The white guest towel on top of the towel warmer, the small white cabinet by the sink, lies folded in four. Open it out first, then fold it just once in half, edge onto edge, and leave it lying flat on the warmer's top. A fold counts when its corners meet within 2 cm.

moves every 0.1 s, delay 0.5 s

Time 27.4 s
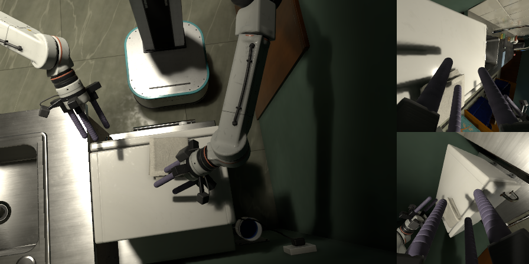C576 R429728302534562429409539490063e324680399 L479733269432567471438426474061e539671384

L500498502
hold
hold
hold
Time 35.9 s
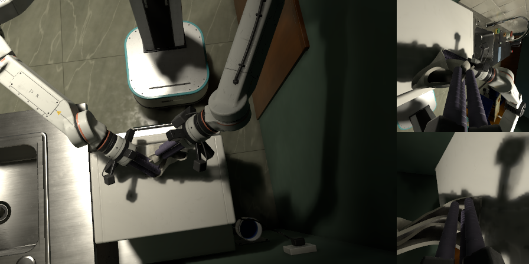C576 R472745277573557462435541436016e355693369 L477714287432567471438426475011e547651399

L501494501
hold
hold
hold
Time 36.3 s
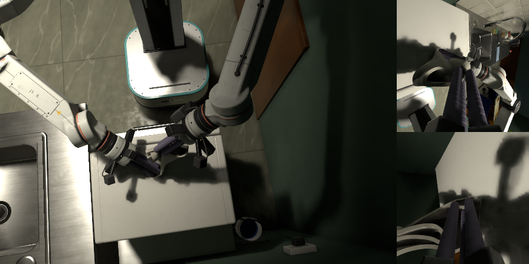C576 R472744277573557462435541436016e355693369 L477707288432567471438426475011e547648401

hold
hold
L500500501
hold
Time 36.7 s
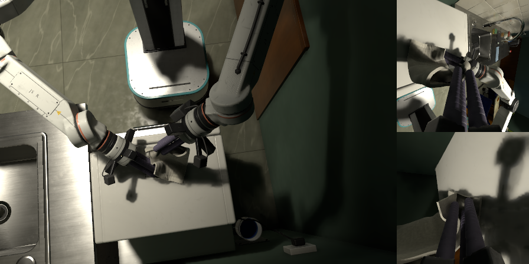C576 R472745277573557462435541436016e355693369 L477705288432567471438426475011e546648401

hold
hold
hold
hold
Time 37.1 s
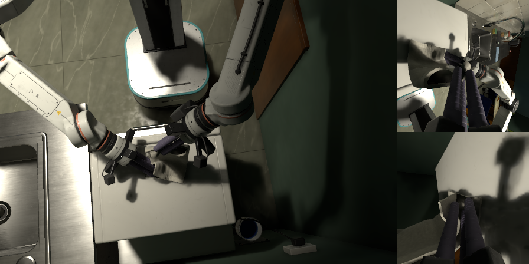C576 R472745277573557462435541436016e355693369 L477706288432567471438426475011e546648401

R497498503 L500499501500500500495
R492494506 L501499501501500500495
R483491510 L500499502501500500495
R476489513500500500503 L499497503500500500495e494501498
R472489515500501500503 L495485505499501500495
R472491516500503500508 L490474507499502500495
R476491514501508500500 L487472509500502500500
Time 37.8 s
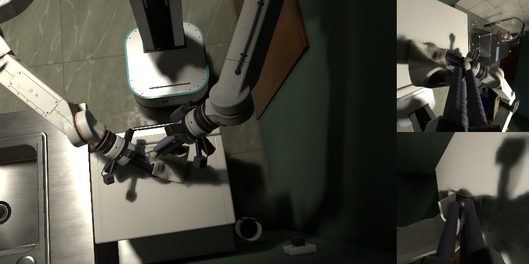C576 R471744278573557462435541436016e353692370 L477706287431567472438426474009e546648401

R479493512501511501507 L486475510500502500500
R481492511501512501500 L485477513500502500500
R481493511501513501500 L482479517500503501500
R480493512501514501506 L481483523
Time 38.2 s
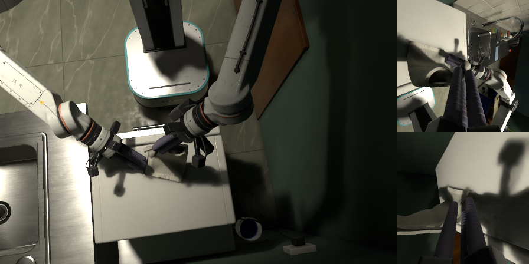C576 R460740283572557461434541437023e345691375 L475702288431567472438426475009e545647401

R478492512501515501500 L484488529500502500500
R477492513502515502507 L487494534
R476492513502515502500 L490500538e505484521
R475492513501516501506 L493504538
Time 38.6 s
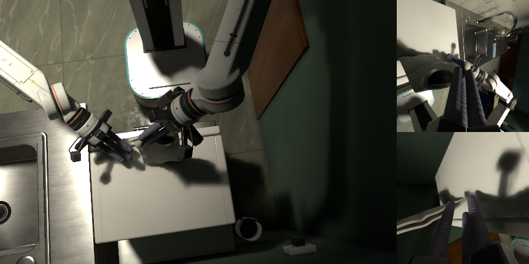C576 R449737288563558448422541452031e336681385 L467690294430567475437426477009e541642405

R475492514501516501500 L496510532
R478492512501515501500 L497516524
R488495507501509501500 L499522515
R497499502 L500523509
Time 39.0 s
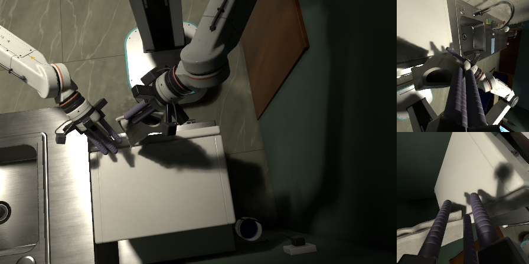C576 R438733294549560437413540472044e331677393 L460688308430567476437426479009e543634415

L501514504
hold
L501498503
hold
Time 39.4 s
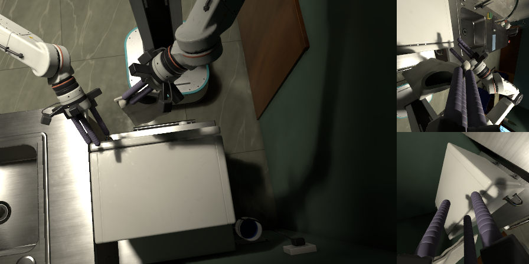C576 R429731298535561429409540490050e327676398 L458694319430567476436426479009e547631420

hold
hold
hold
hold
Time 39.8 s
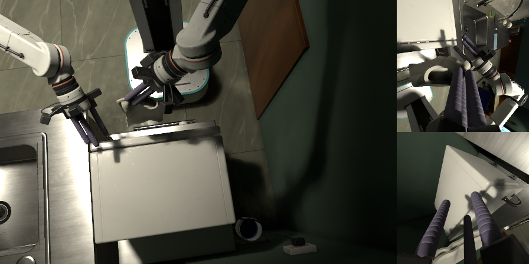C576 R429731298534562429409540490050e327676398 L458698319430567476436426478009e548632420

hold
hold
hold
hold
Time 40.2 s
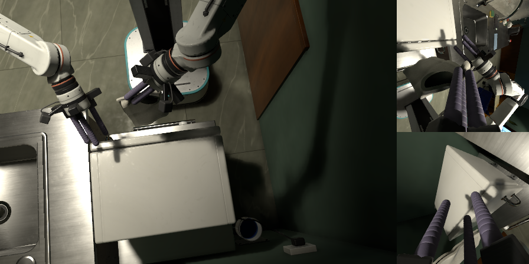C576 R429731298534561429409540490050e327676398 L458698320430567476436426478009e548632420

hold
hold
hold
hold
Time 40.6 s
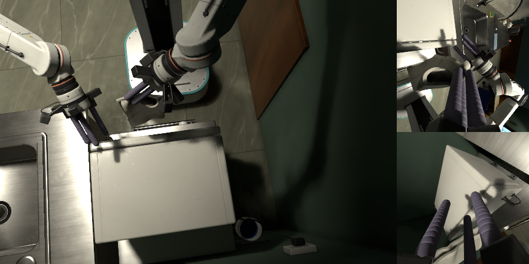C576 R429731298534561429409540490050e327676398 L458698320430567476436426478009e548632420

hold
hold
hold
hold
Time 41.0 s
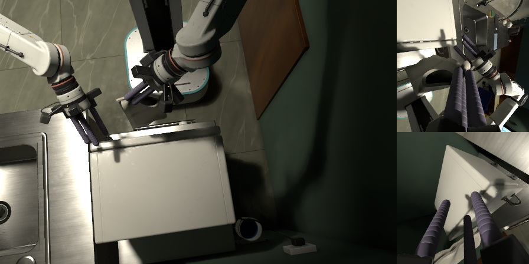C576 R429731298534561429409540490050e327676398 L458698319430567476436426478009e548632420

hold
hold
hold
hold
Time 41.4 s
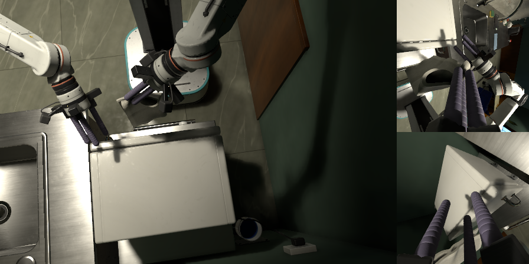C576 R429731298534561429409540490050e327676398 L458698319430567476436426478009e548632420

hold
hold
hold
hold
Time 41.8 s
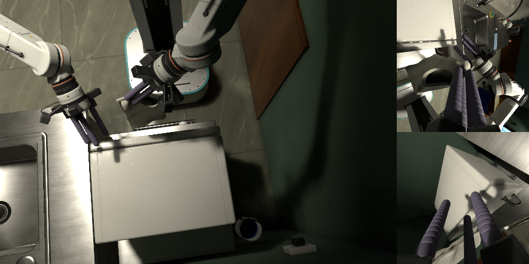C576 R429731298534561429409540490050e327676398 L458698319430567476436426478009e548632420

hold
hold
hold
hold
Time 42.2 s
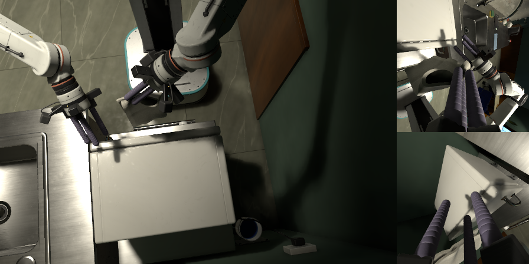C576 R429731298534561429409540490050e327676398 L458698319430567476436426478009e548632420

hold
hold
hold
hold
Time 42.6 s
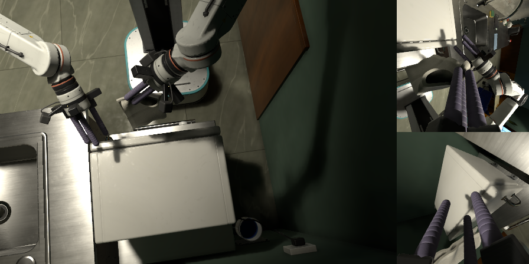C576 R429731298534561429409540490050e327676398 L458698319430567476436426478009e548632420

hold
hold
hold
hold
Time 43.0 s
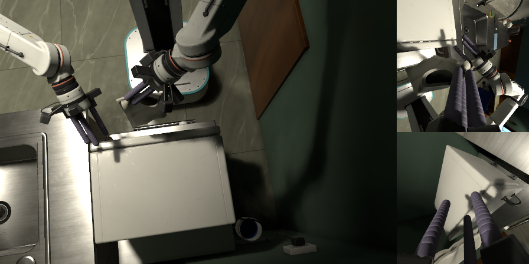C576 R429731298534561429409540490050e327676398 L458698319430567476436426478009e548632420

hold
L503501487
L505502473e490512477
L506503467e489515474
L506504467e490517473
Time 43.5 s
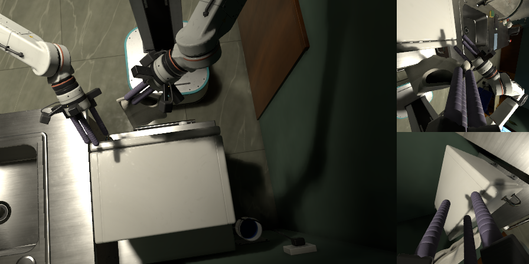C576 R429731298534561429409540490050e327676398 L458698319430567476436426478009e548632420

L506505467499499501500e491519473
L506507467498499501500e490522473
L506509466
L506512464498498500500
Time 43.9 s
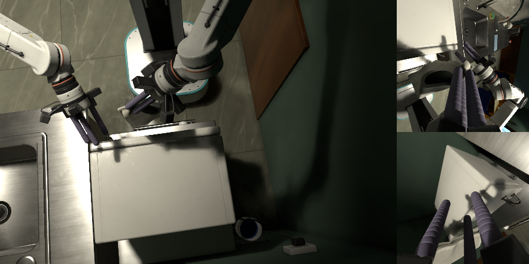C576 R429731298534561429409540490050e327676398 L459699312430567477436426478009e546634415

L507515462496497500500
L507517462495497501500
L507519463494496501500
L507520464494495501500
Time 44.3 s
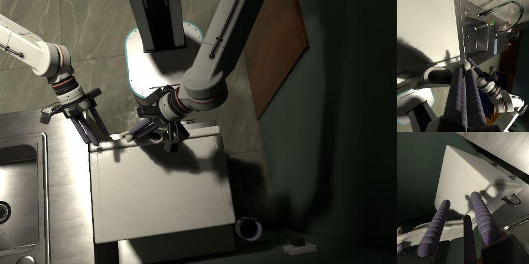C576 R429731298534561429409540490050e327676398 L462702296429567476437425479009e542642404

L507522465493495501500
L506524467492494500500
L505524470492494500500
L504522473493495501500
